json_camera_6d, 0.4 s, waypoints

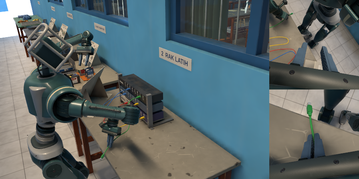R -151 339 1549, -13 99 9, -86 -16 49, 4. L -348 -173 1724, -11 96 -25, -97 -5 24, 34. Base. Camera 1742, -7 -91 -41
{"right": {"position": [-0.151, 0.339, 1.549], "rotation": [-0.496, 0.015, -0.868, -0.858, -0.163, 0.488], "gripper": 0.004}, "left": {"position": [-0.348, -0.173, 1.724], "rotation": [-0.222, -0.271, -0.937, -0.969, -0.046, 0.243], "gripper": 0.034}, "base": [0.000, 0.000, 0.000]}

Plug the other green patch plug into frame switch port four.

{"right": {"position": [-0.125, 0.324, 1.526], "rotation": [-0.431, -0.043, -0.902, -0.892, -0.135, 0.432], "gripper": 0.000}, "left": {"position": [-0.348, -0.173, 1.724], "rotation": [-0.217, -0.268, -0.939, -0.969, -0.053, 0.240], "gripper": 0.034}, "base": [0.000, 0.000, 0.000]}
